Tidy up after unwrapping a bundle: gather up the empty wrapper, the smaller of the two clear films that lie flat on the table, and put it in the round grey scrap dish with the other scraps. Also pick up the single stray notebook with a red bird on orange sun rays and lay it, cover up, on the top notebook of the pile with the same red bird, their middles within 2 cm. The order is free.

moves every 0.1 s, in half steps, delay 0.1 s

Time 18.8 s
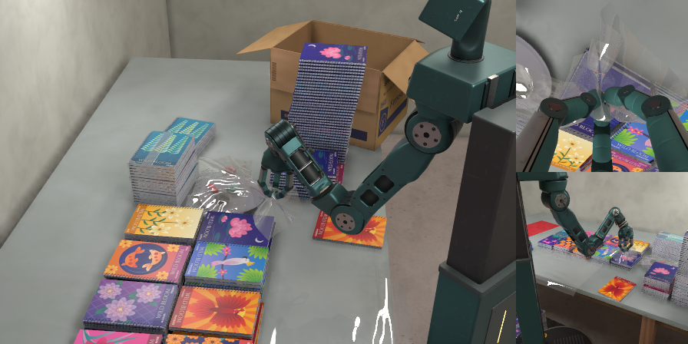C533 R509767636490599504484502401002t500494653i510506653m491505652e557751589

R442498599498508495500
R443500597498508495500
R445500592498508495500
R448500586500508496500
R455502570501506498500
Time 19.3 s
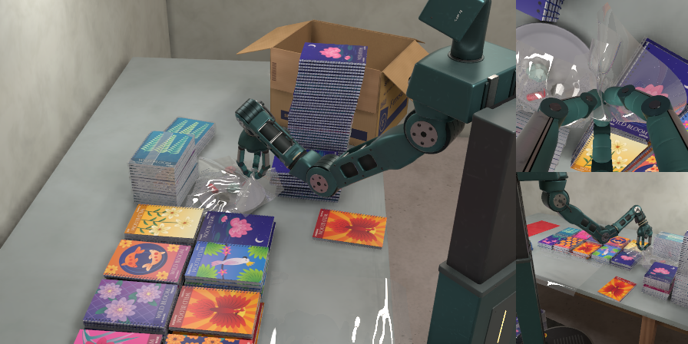C533 R497767658496600501478500403002t500494653i510506653m491505652e543733606

R469508550
R475514535502504501500
R479516532
R479512532502504501500
R481522533506502507500
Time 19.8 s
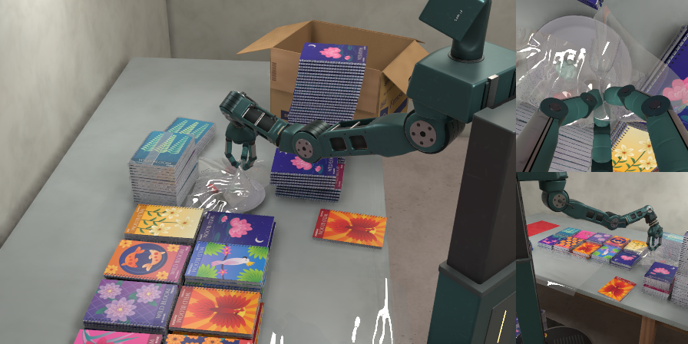C533 R487769674498600501473500404002t500494653i510506653m491505652e535714615

R481534533511498514500
R485552528513496519500
R487558523513498519500
R489562519513498519500
R491564516513496519500
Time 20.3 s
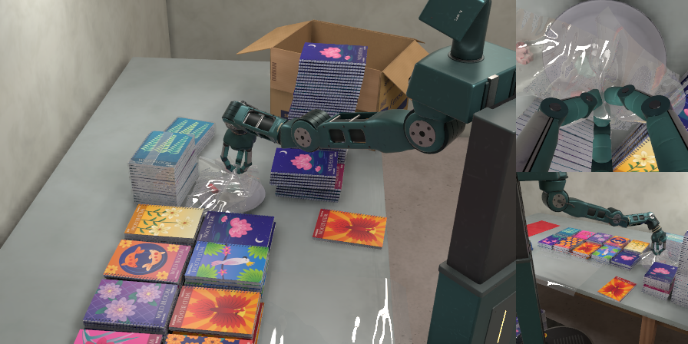C533 R483779681487599509473505404002t500494653i510506653m491505652e535710617

R495560511511496518500
R496546509510498518500
R498528505506500511500
R498512504
R499502502502500501500
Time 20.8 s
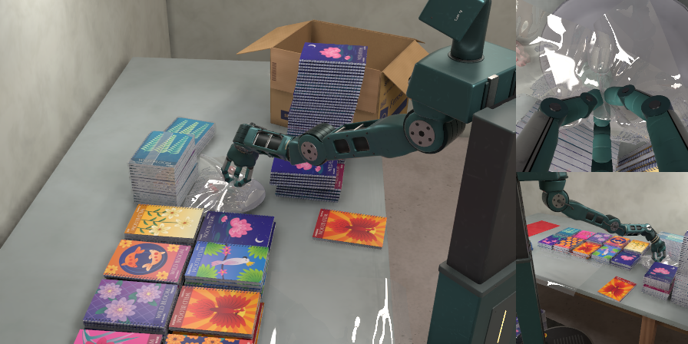C533 R481791684473595516474509404002t500494653i510506653m491505652e539719616

hold
hold
hold
Ri465480468
Rt500521484i473485477m525485478
Rt500493496i498499493m500500494
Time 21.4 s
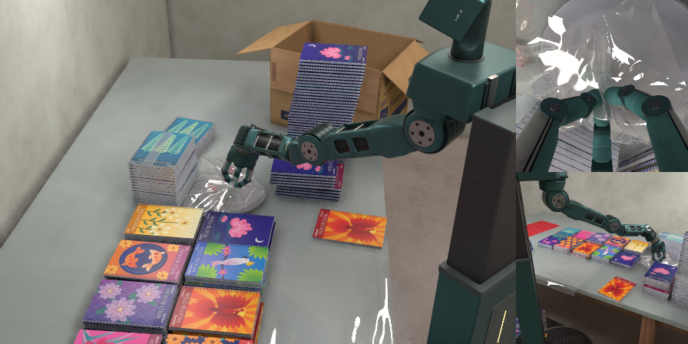C533 R481792685472594517474510404002t500494653i510506653m491505652e539719616

Rt500471500i522513500m477513500
Rt500464501i528516501m471517502
Rt500469502i529517504m471517504
Rt500486500i514508501m485508501
Rm495503500
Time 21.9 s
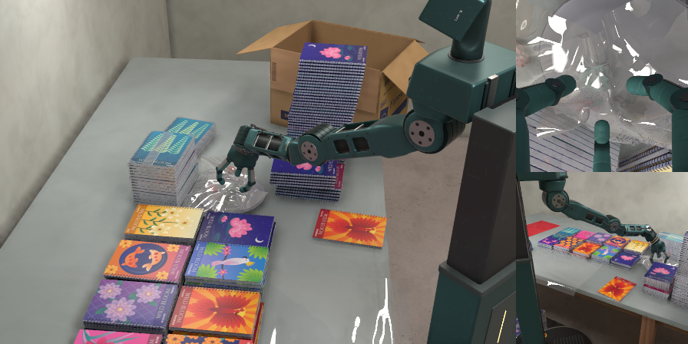C533 R481792685472594517474510404065t500458653i535520653m465520653e539719616

hold
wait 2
R500496500e503500499
R500482500e503486499
R500464500e503472499
R500450500e503466497
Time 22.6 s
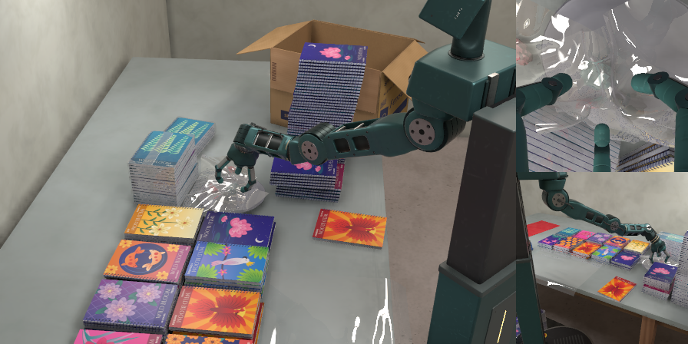C533 R481790685472595517474510404070t500457653i537521653m463522653e540719616

R501450498e506468496
R501454498e503466497
R500462500e500458500
R500474500e496448505
Re496464505
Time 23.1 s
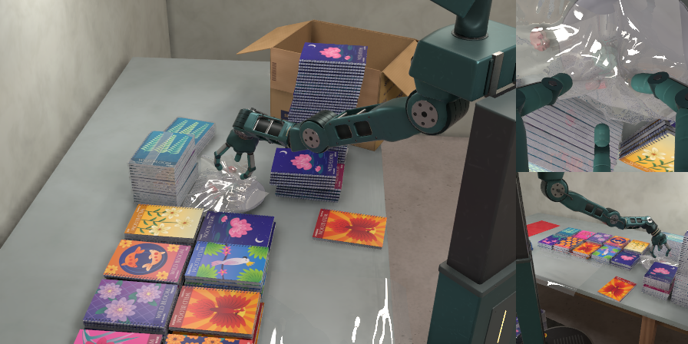C533 R481778685472594517474510404070t500457653i537521653m463522653e540709615

hold
hold
hold
hold
hold
R513488491498504499500
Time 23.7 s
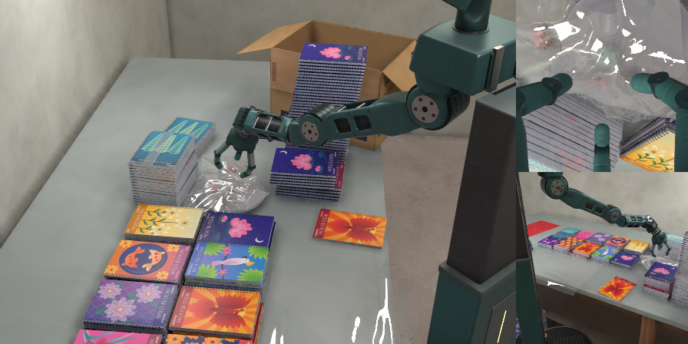C533 R481777685472594517474510404070t500457653i537521653m463522653e539705616

R529478480497508497500
R552476462494512495500
R567474449491516491500
R582484440489520491500
R586492436489522491500
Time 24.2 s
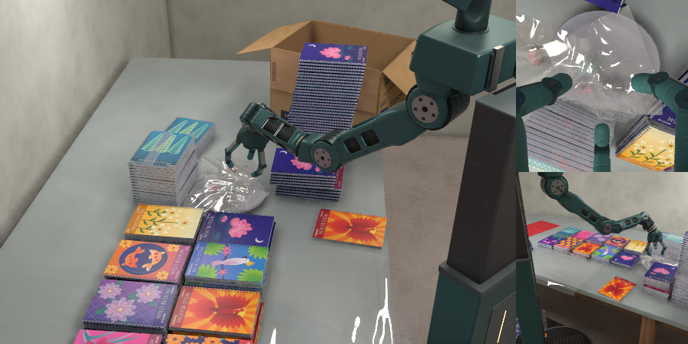C533 R492772677478596515465507406070t500457653i537521653m463522653e547720609

R591500436489522491500
R591502436490522489500
R592504436488524488500
R591506436488524488500
R584520441488524488500
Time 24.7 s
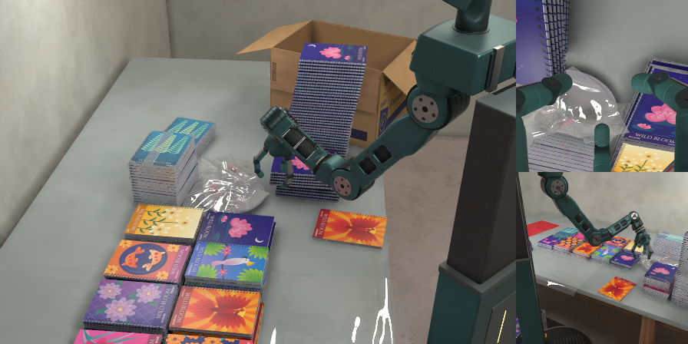C533 R515772660488599510448502415070t500457653i537521653m463522653e559734599

R574540448488524488500
R558560460488522488500
R541572472490520489500
R525568483491516491500
R515554491494512495500
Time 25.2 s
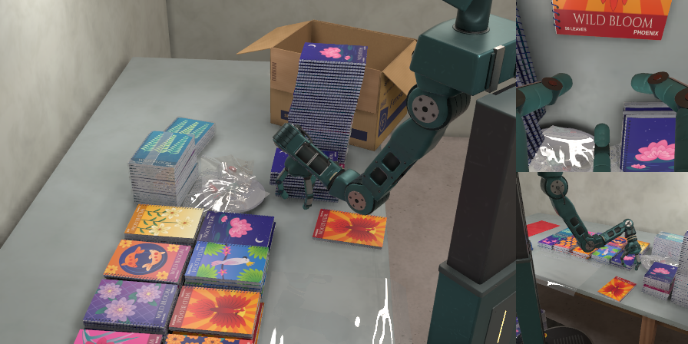C533 R530783649497600503434500425070t500457653i537521653m463522653e567740592

R509532495
hold
hold
R500500500500502500500
hold
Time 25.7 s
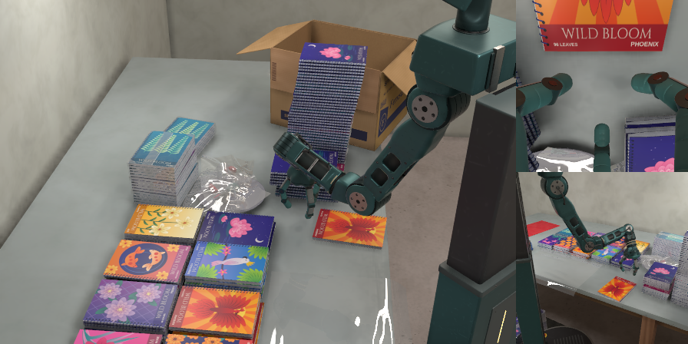C533 R532790648500600500430500429070t500457653i537521653m463522653e568741591

hold
R500520500
R500540500
R501546498
R500536500
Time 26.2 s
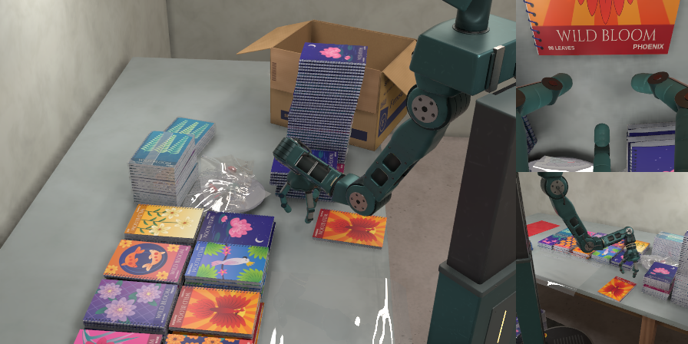C533 R532795648500600500429500429070t500457653i537521653m463522653e568741591

R500528500
R504522500500498500500
R511514496
R521506492
R529500485500494500500
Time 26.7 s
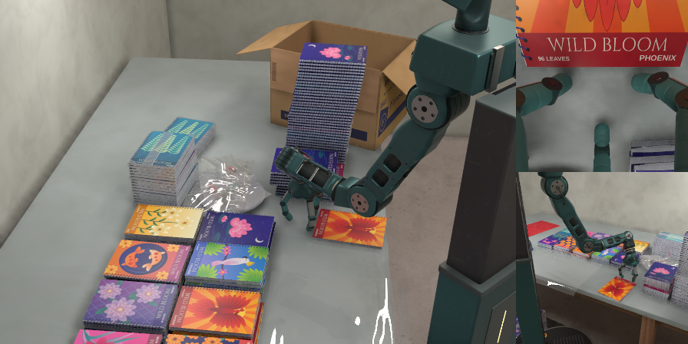C533 R534801647500600499430500429070t500457653i537521653m463522653e569741591

R538500480500490500500
R545500474500486500500
R550500472500484500500t500501500
R546500475500486500500
R537500482500488500500
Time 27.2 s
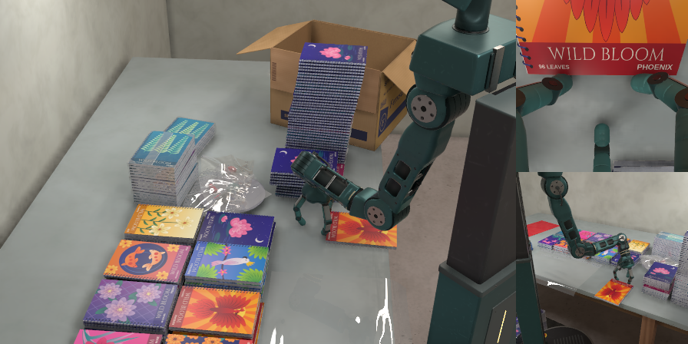C533 R544801642500600500438499422069t500457653i537521652m463522653e579746583

R520500489
hold
hold
R490492502
R484482502
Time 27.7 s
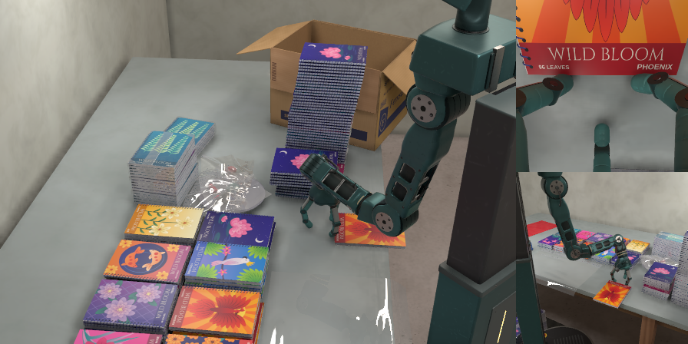C533 R548801640500600499441499419069t500458653i537521652m463522653e584747579

R490464502
R504452500499502502500
R528458497496510509500
R549472494493518516500t500503500i498499500m503499500
R569482494490524522500t500509500i493496500m507496500
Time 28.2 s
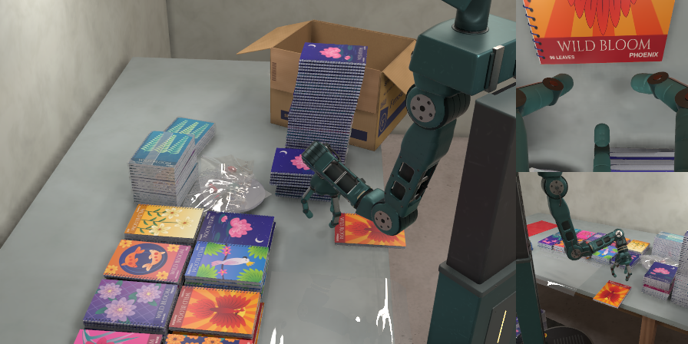C533 R549792640496600498438496422069t500458653i537521652m463522653e583747580

R576486493489526524500t500502500i499499500m502499500
R578488492489526524500t500509498i488493497m512493497
R580488492489526524500t500502500i498499500m502499500
R580488492489526524500t500505500i496498500m504498500
R579490490489526524500t500503500i497498500m504498500
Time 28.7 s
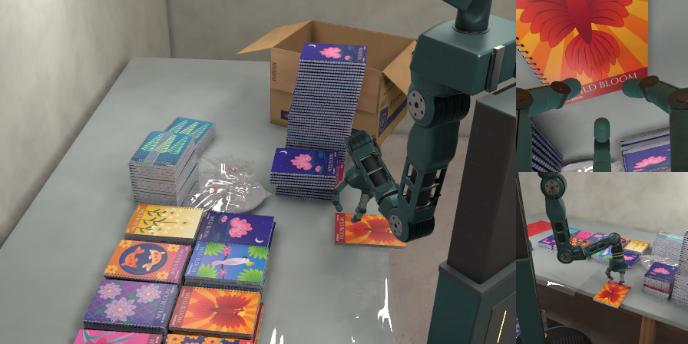C533 R568789638473596492425474439050t500467652i529517651m471517652e592749574

R579488490489528524500t500515495i481489493m519489493
R581488491489528524500t500502500i498499500m502499500
R580488492489526524500t500509497i490494496m510494496
R578490492489526524500t500493503i509505504m491505504
R578494492489526524500
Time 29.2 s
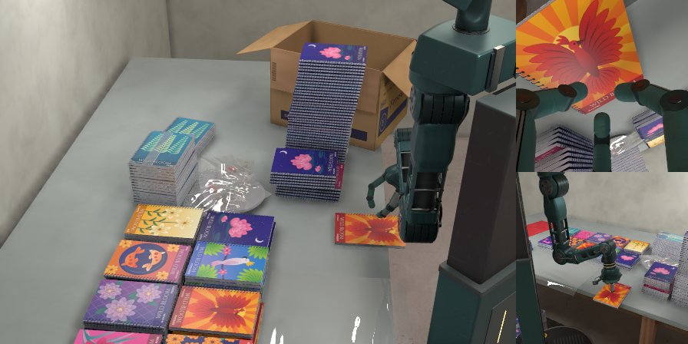C533 R586786636453588492421454459032t500474651i521512650m480512650e596749571

R577500491487528525500
R575512490487528525500t500497501
R571524493489526524500
R562538493489526524500
R549546494490526522500
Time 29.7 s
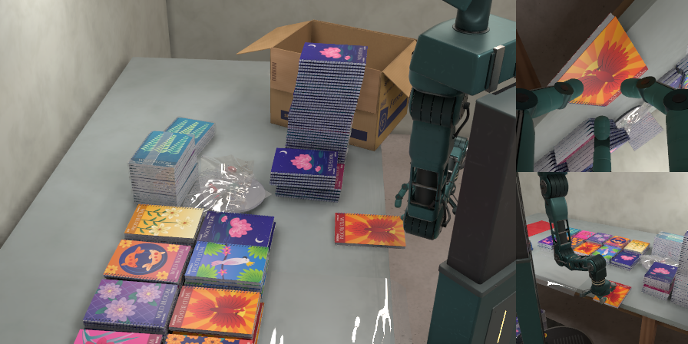C533 R606788634431573499428432486045t500469653i527515653m473515653e601748576

R529554494488526521500
R512554497490522517500
R501548498493518515500
R497536501496512509500
R497520501498506505500
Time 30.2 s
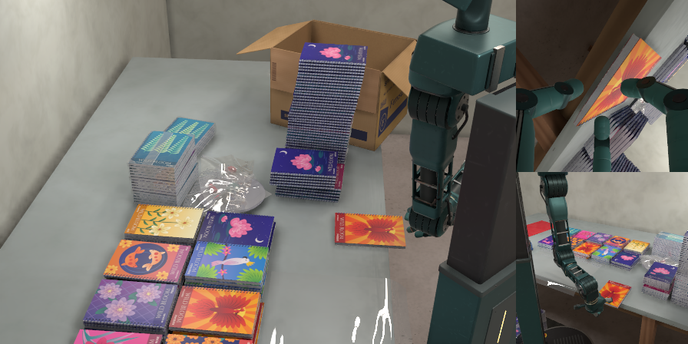C533 R611800633420560508440420505046t500469653i527516653m473515653e605748578

hold
hold
hold
R489500500499500506500
R479500502501500513500
R470502504504500521500
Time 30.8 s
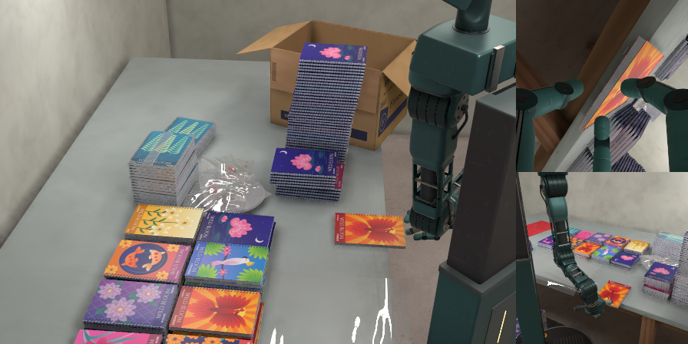C533 R610801633419558508443418506046t500469653i527516653m473515653e606748578

R464502506504502526500
R461502504503502528500
R461502504503500528500
R468502503503500523500
R479502504502500516500
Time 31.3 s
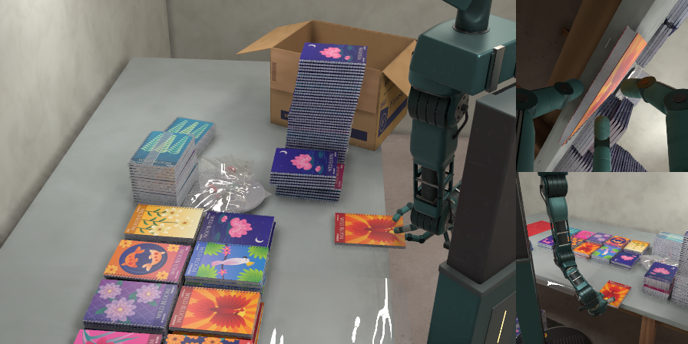C533 R601801634408538510462408504046t500469653i527516653m473516653e607747580

R488502501501500507500
R496500500501500503500
hold
Rt500503500i497498500m503498500
Rt500506500i495497500m505497500
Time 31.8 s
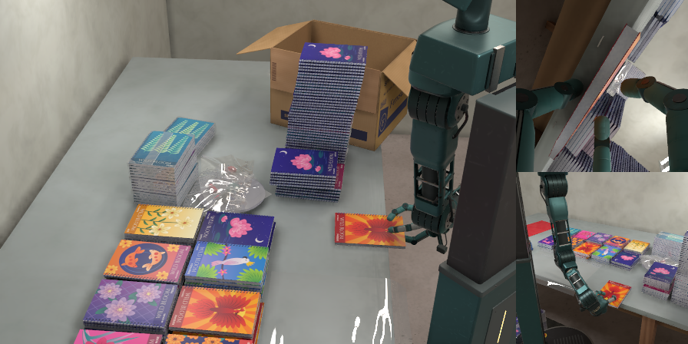C533 R598801635405531510469405503046t500469653i527516653m473516653e607747580

hold
Rt500506500i495497500m505497500
Rt500505500i495497500m505497500
Rt500505500i495497500m505497500
Rt500500499i495497500m505497500
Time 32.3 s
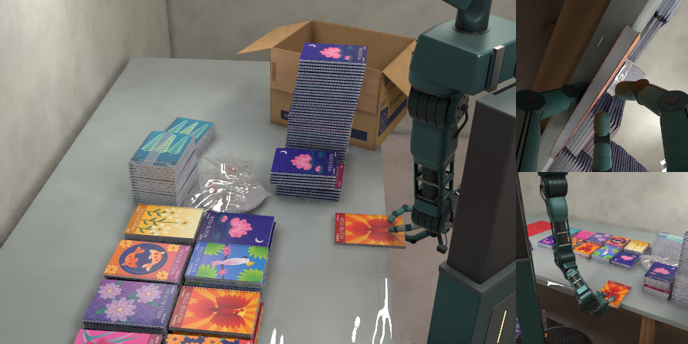C533 R598801635405531510469405504031t500476653i521512653m479512653e607747580

Ri495497500m505497500
Ri495497500m505497500
Ri495497500m505497500
Ri495497499m505497499
Rt500499500i495497499m505497499
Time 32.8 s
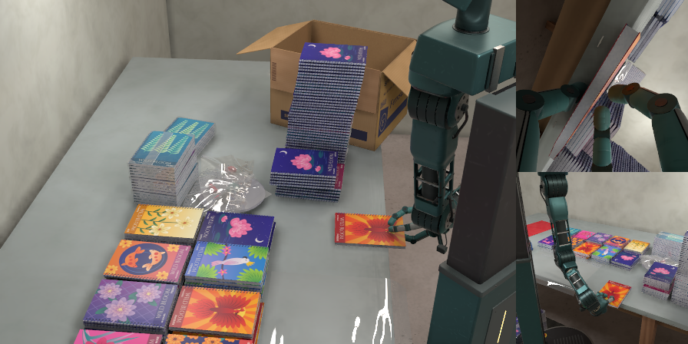C533 R598801635405531510469405504021t500476652i514508653m486508653e607747580

Ri495497500m505497500
Rm504498500
Ri496498500m504498500
hold
Rt500508497i490494494m510494494
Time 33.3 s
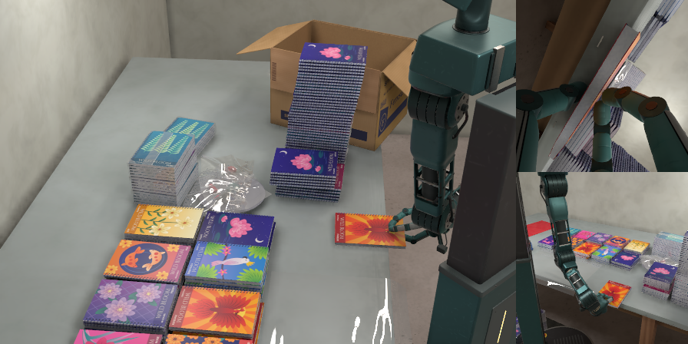C533 R598801635405531510469405504012t500475652i508504653m492504653e607747580

Rt500502500i497498499m503498499
Rt500500501
Rt500510496i484491490m516491490
Rt500522489i472484476m529484476
Rt500528483i465480465m535480465
